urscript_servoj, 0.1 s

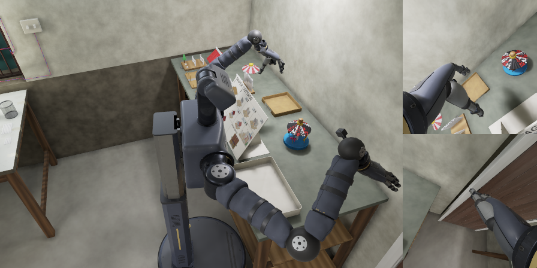R joints 89 54 -54 104 -110 98 -139, 554 -278 405, 0 0 -100, 100 0 0, 28, tips 56 104 74, 27 141 101, 4 153 102, -18 145 98, -40 120 89. L joints 10 77 28 96 79 -93 3, 445 550 354, -2 -3 -100, -100 -3 2, 96, tips 15 12 123, 23 -106 124, 6 -106 125, -10 -40 66, -22 -39 60. Torso joints 716. Base. Camera -22 -912 1273, 4 74 -68, 100 -8 -3
servoj([1.5538, 0.9450, -0.9475, 1.8118, -1.9180, 1.7115, -2.4181]) # right
rq_move(181) # right
set_thumb([0.056, 0.104, 0.074]) # right
set_index([0.027, 0.141, 0.101]) # right
set_middle([0.004, 0.153, 0.102]) # right
set_ring([-0.018, 0.145, 0.098]) # right
set_little([-0.040, 0.120, 0.089]) # right
servoj([0.1790, 1.3517, 0.4879, 1.6838, 1.3783, -1.6192, 0.0525]) # left
rq_move(0) # left
set_thumb([0.015, 0.012, 0.123]) # left
set_index([0.023, -0.106, 0.124]) # left
set_middle([0.006, -0.106, 0.125]) # left
set_ring([-0.010, -0.040, 0.066]) # left
set_little([-0.022, -0.039, 0.060]) # left
set_torso([0.716])
set_base([0.000, 0.000, 0.0000])

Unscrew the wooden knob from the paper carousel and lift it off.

servoj([1.5513, 0.9446, -0.9485, 1.8127, -1.9196, 1.7091, -2.4168]) # right
rq_move(180) # right
set_index([0.026, 0.143, 0.097]) # right
set_middle([0.005, 0.153, 0.102]) # right
set_little([-0.040, 0.122, 0.086]) # right
servoj([0.2727, 1.3283, 0.3505, 1.6980, 1.3376, -1.6013, 0.1230]) # left
set_little([-0.021, -0.039, 0.059]) # left
set_torso([0.717])
set_base([0.000, 0.000, 0.0006])
